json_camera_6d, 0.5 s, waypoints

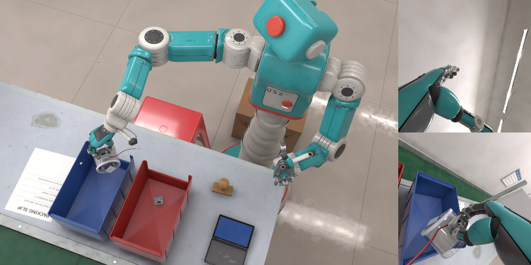R -252 53 1103, -6 57 82, -88 35 -31, 19, tips 12 17 82, 16 46 83, 3 45 83, -6 28 37, -14 28 33. L 193 57 946, -33 -63 -71, 1 -75 66, 63, tips 10 22 73, 14 -83 73, 3 -84 74, -8 -84 71, -19 -80 58. Camera 1228, 3 -45 -89
{"right": {"position": [-0.252, 0.053, 1.103], "rotation": [0.464, 0.743, -0.482, -0.884, 0.353, -0.306], "gripper": 0.019, "thumb": [0.012, 0.017, 0.082], "index": [0.016, 0.046, 0.083], "middle": [0.003, 0.045, 0.083], "ring": [-0.006, 0.028, 0.037], "little": [-0.014, 0.028, 0.033]}, "left": {"position": [0.193, 0.057, 0.946], "rotation": [0.945, -0.204, -0.254, 0.015, -0.752, 0.660], "gripper": 0.063, "thumb": [0.010, 0.022, 0.073], "index": [0.014, -0.083, 0.073], "middle": [0.003, -0.084, 0.074], "ring": [-0.008, -0.084, 0.071], "little": [-0.019, -0.080, 0.058]}}

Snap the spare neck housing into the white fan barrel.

{"right": {"position": [-0.264, 0.096, 1.170], "rotation": [0.464, 0.743, -0.482, -0.884, 0.353, -0.306], "gripper": 0.004, "thumb": [0.012, 0.040, 0.074], "index": [0.014, 0.034, 0.079], "middle": [0.003, 0.034, 0.078], "ring": [-0.006, 0.028, 0.036], "little": [-0.014, 0.028, 0.033]}, "left": {"position": [0.192, 0.058, 0.946], "rotation": [0.945, -0.204, -0.254, 0.015, -0.752, 0.659], "gripper": 0.063, "thumb": [0.010, 0.022, 0.073], "index": [0.014, -0.083, 0.073], "middle": [0.002, -0.083, 0.075], "ring": [-0.008, -0.084, 0.071], "little": [-0.019, -0.080, 0.058]}}
